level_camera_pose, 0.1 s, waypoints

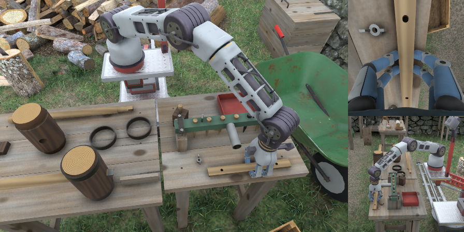R 269 724 346, 0 100 0, 11 0 -99, 24, tips 19 -19 146, 18 21 146, -18 20 146, -18 -20 146. Base. Camera 739, -2 78 63, 100 3 0
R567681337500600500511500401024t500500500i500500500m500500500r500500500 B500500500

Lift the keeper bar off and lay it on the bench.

R567681337500600500510500401011t500499500i500500501m500500501r500500501
